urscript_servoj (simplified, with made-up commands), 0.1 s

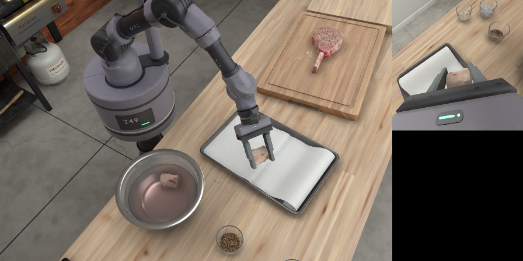R joints -51 50 97 -89 27 -72, 491 409 1033, 59 11 -80, 21 -98 2, 58. Torso joints 290. Camera 1058 165 1994, -62 5 -79, 20 98 -10
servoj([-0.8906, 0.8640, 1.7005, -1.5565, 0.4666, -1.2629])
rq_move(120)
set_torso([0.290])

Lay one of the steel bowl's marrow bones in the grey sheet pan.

servoj([-0.9232, 0.9754, 1.5800, -1.6080, 0.4230, -1.2396])
rq_move(142)
